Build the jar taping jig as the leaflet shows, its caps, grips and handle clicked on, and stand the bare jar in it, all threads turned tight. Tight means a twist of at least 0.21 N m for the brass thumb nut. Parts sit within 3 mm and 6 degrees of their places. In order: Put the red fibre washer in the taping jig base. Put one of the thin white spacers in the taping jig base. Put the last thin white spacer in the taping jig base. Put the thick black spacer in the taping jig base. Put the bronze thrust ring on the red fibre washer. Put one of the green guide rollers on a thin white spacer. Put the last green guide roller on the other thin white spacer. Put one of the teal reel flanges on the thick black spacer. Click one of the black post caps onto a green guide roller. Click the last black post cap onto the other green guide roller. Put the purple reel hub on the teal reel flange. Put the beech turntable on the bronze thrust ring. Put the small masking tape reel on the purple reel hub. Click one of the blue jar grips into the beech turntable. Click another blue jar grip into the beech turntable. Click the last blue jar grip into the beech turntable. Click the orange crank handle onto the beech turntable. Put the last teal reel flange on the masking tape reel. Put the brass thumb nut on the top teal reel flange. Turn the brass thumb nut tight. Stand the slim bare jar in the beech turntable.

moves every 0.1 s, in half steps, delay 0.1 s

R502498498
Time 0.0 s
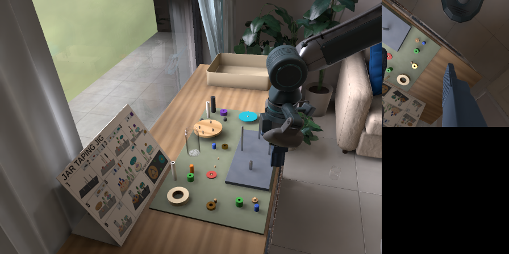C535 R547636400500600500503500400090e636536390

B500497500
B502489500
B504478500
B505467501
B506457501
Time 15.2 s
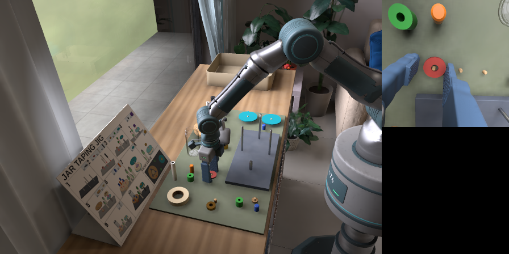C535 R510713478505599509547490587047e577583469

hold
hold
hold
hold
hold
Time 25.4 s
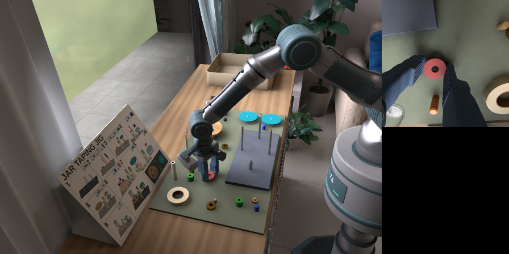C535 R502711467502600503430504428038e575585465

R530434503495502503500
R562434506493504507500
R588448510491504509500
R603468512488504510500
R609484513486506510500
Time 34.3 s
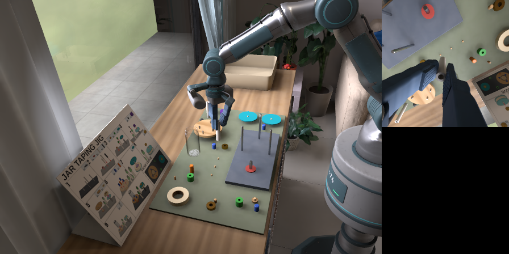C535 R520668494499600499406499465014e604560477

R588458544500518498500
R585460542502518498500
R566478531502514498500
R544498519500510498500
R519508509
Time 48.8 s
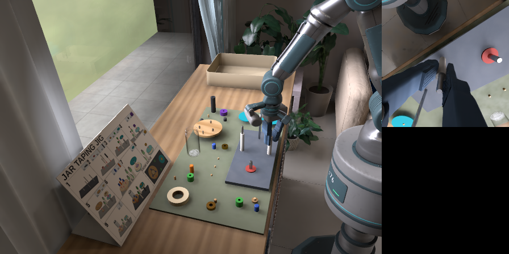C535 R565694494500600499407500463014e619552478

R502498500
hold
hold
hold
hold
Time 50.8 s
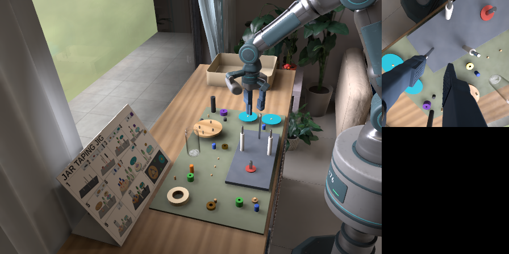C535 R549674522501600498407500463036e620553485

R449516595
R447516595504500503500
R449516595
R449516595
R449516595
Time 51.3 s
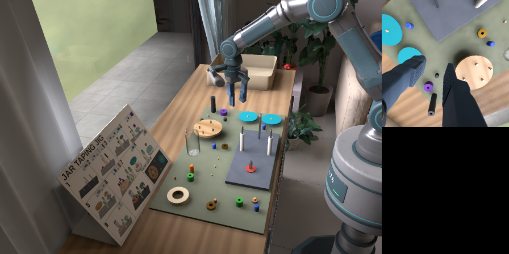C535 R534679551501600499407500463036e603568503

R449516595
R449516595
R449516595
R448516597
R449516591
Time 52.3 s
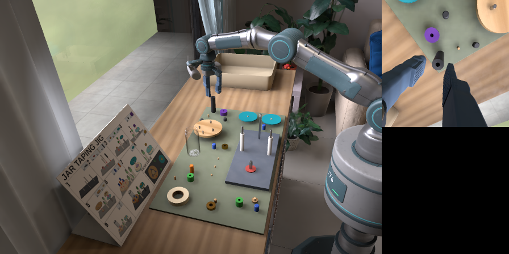C535 R513690589500600499407500463036e585608527

hold
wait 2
R503498496
hold
R503496494
hold
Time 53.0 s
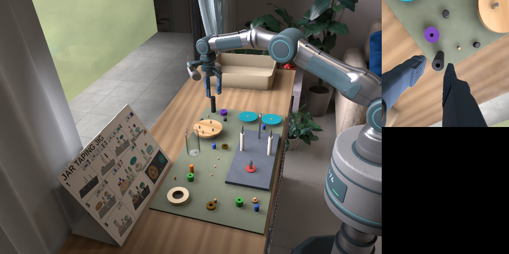C535 R513690588500600500407500463036e585608527

hold
hold
R504520499
R504540499
R508544499
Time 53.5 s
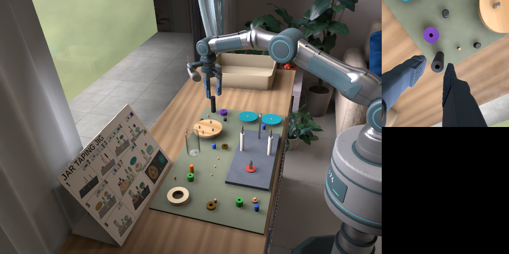C535 R514693588500600500407500463036e585608527

R510532500
R509516497
hold
R502496498
R504496499500500500477
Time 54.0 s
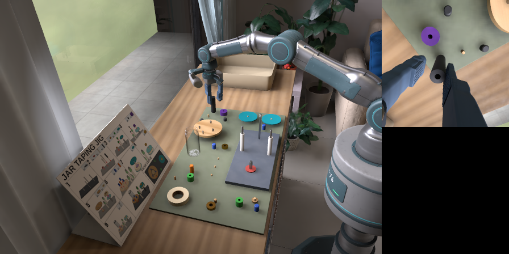C535 R515699588500600500407500463036e584610528

hold
hold
hold
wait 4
R503494496
R503478496
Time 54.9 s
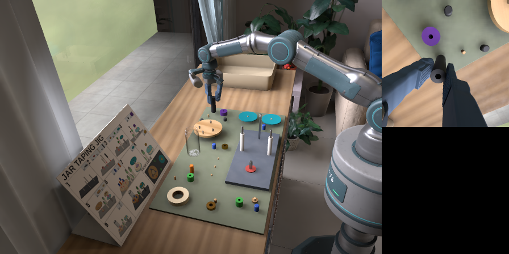C535 R515699589500600500407500463023e585610528

R503462496
R503458496
R507460491
R523460467500502500500
R542454440500504500500
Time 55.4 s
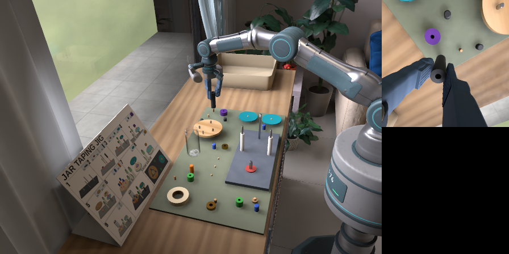C535 R515691587500600500407500463023e587601525

R555450422500506500500
R560452414500506500500
R558456414498506498500
R558456414498506498500
R558456414498506498500
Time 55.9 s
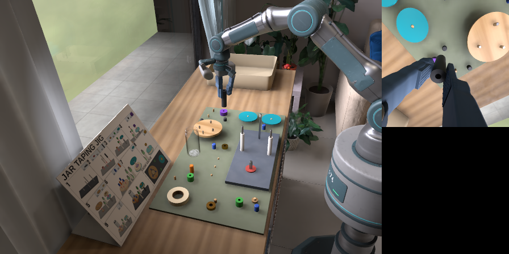C535 R528680569499600500405500468023e597578513

R560456412498506498500
R560456412498506500500
R560456412498506500500
R558456414498506498500
R558456414498508498500
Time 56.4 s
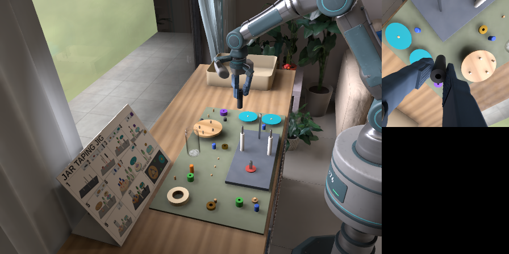C535 R543669545499600500404499473023e613559497

R558456414498508498500
R555460418498506498500
R545476434498504500500
R529494454
R514506476498502498500
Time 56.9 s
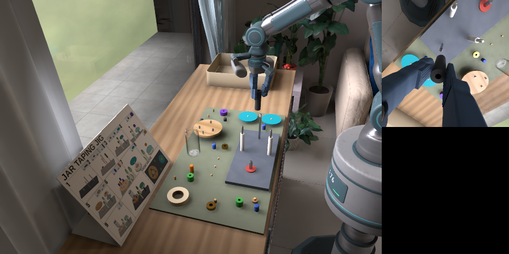C535 R558660523499600500402499479023e631548481

R505510493
hold
hold
hold
hold
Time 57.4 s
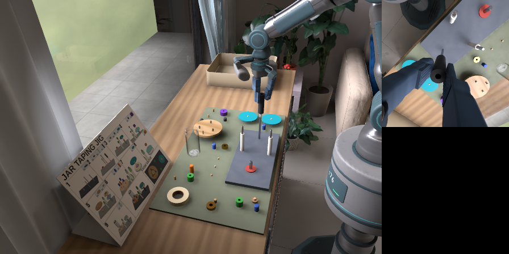C535 R559662522501600500402501480023e631549481

R503500496500500502500
R503504496
R502506498
R502510498
R502514498
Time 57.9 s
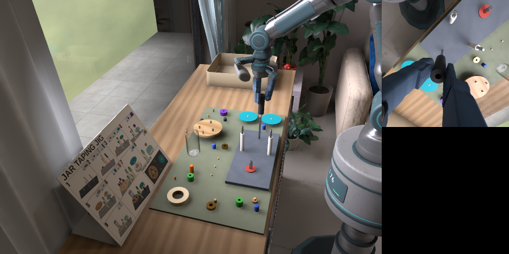C535 R559663521500600499402500480023e630549481

R502516498
R502516498
R502516498
hold
hold
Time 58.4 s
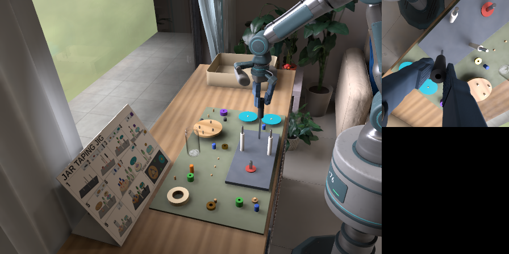C535 R559668521500600499402500480023e628550482

R502498498
hold
R502498498
hold
R503506496
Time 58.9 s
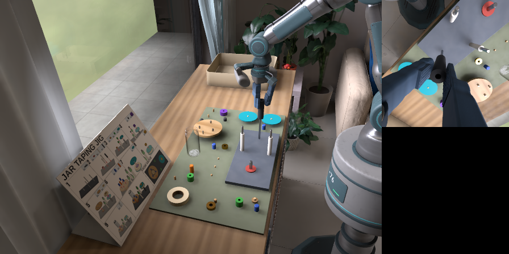C535 R559668521500600499402500480023e628550483

R503524496
R502542498
R502554498
R502558498
R502558498
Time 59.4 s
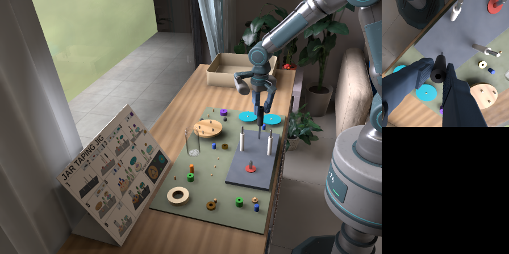C535 R559679521500600499402500480023e623552485

R504558499
R502558498
R502548498
R503530496
R503514496
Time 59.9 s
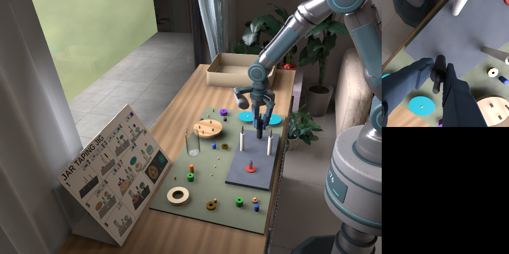C535 R559694521500600499402500480023e614557490

hold
R502498498500500500513
hold
hold
hold
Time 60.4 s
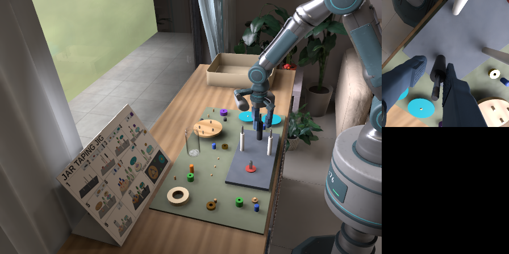C535 R559695521500600499402500480036e613557491

R502488498
R498470498
R496444497
R498416498
R499402492500502500504
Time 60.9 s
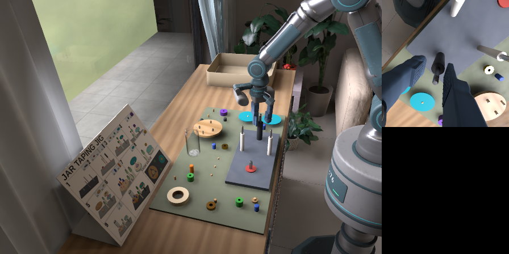C535 R558684521500600499402500480036e619554487

R493404483500504500500
R478430462500510500500
R459468439500518502500
R450502421500522502500
R447520415501524504500
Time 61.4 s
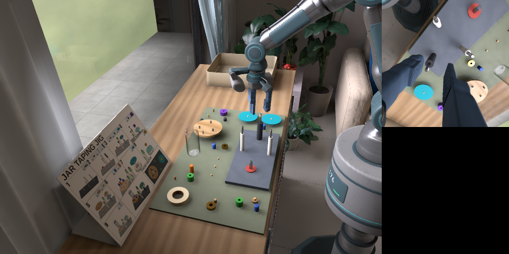C535 R550670510499600500400499492040e623551480

R445528414501524504500
R445530412499526504500
R445532412499526504500
R445532412499524506500
R445532414499524506500
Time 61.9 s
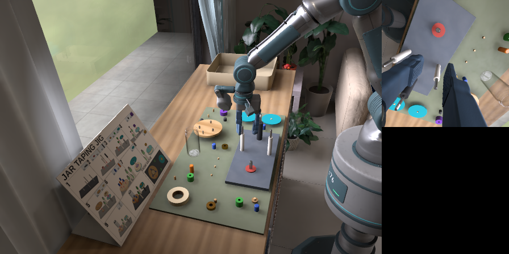C535 R536678489497600502401496513040e614554475

R445532414499526504500
R445532412499526504500
R445532414499526506500
R445530414499524506500
R445530414499524504500
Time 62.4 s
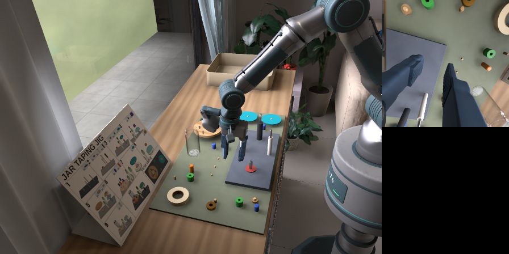C535 R519688464494600505408493538040e598563464

R445532414499526504500
R445532414499526506500
R446536419499524506500
R451546425499522504500
R462554443499516504500
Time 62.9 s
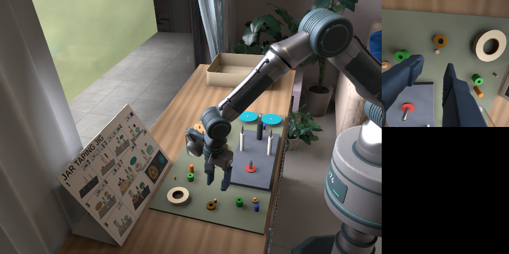C535 R506696444492599507418490557040e587573454

R481554469499508504500
R494544489
R500526500
R502510502
hold
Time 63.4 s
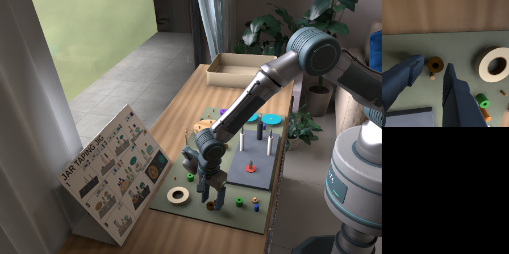C535 R501708438491599507422489561040e579582448

R502500500500502500500
hold
hold
R502506502
R502516502
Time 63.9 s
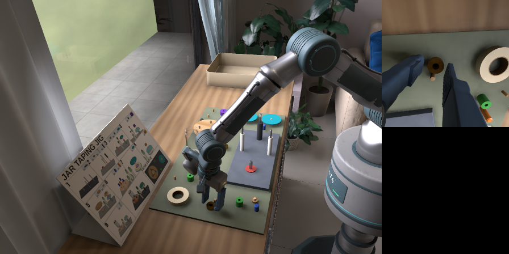C535 R501709437491599507422489562040e579583448

R502520500
R504514499
R506506499
hold
hold
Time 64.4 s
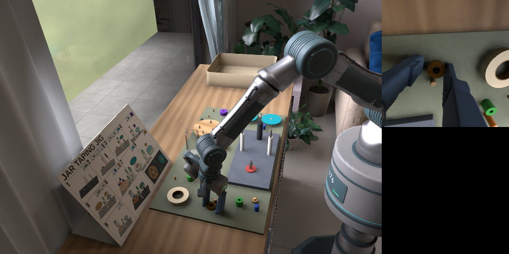C535 R502712437491599507422489562040e578585448

R502498500500500500481
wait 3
R502498502
hold
R502496502
R502484502
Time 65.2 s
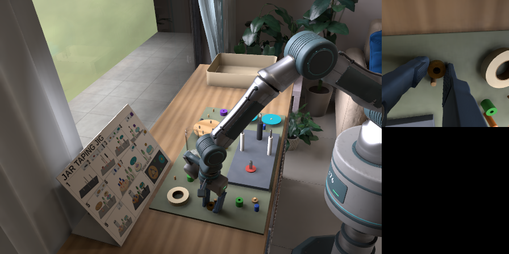C535 R502713437492599507422489562031e578585448

R502468502
R506460503500498500500
R513462510500492500500
R530470527500482500500
R546474544500472500500
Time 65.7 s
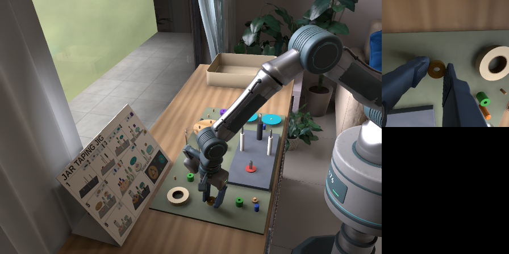C535 R503706438491599507421489560031e581580449

R557476551498466500500
R558478554498466500500
R558480554500466498500
R556480553502464498500
R558480554502464500500
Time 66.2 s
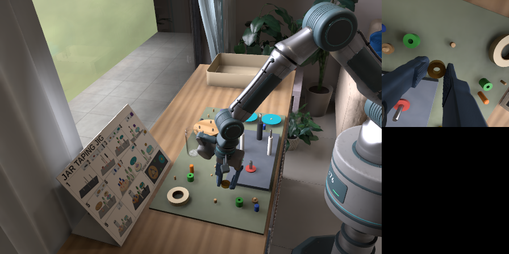C535 R518700452489599503405489531031e593567459

R558480554500464500500
R558480554500464498500
R558480554500464498500
R557480551500464500500
R555482549500466500500
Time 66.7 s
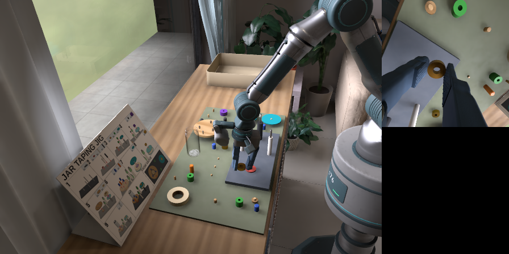C535 R533695467489599499401488497031e605558467

R543496537500474498500
R527510524502484498500
R513514510
R506510503
R504504501500500500500
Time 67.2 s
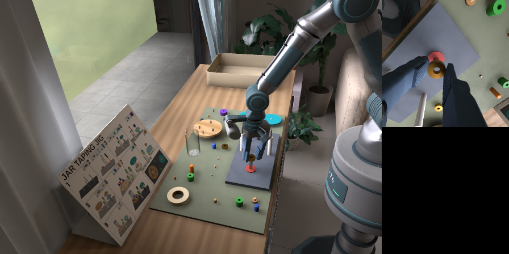C535 R541696474489599498403489480031e607557470

hold
hold
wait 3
R500498500
hold
R502498500
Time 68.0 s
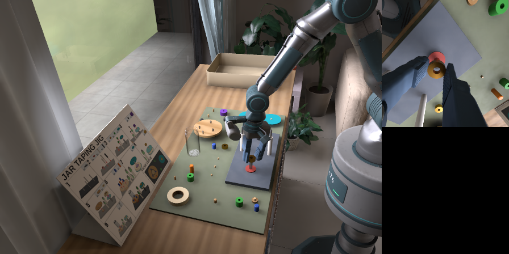C535 R541697474489599498403489480031e607557470

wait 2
R502500498
R502504498502500500500
R502508498
R504508499
R504508501
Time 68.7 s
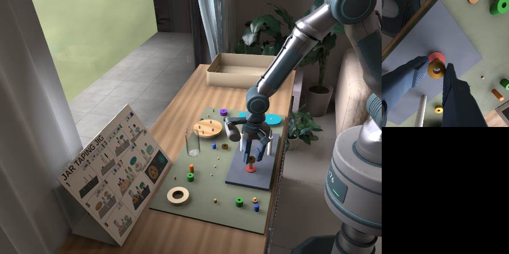C535 R541698474489599499403489480031e606558470

R502508500
hold
hold
hold
hold
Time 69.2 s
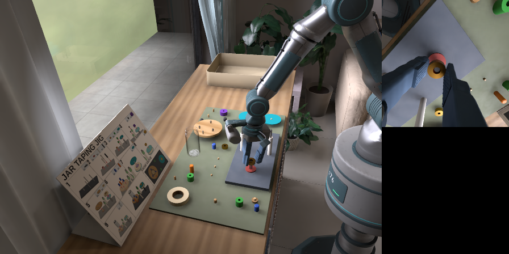C535 R541700474489599498403489480031e605559470

R502518500
R502536500
R502536500
R502520498
R504508499
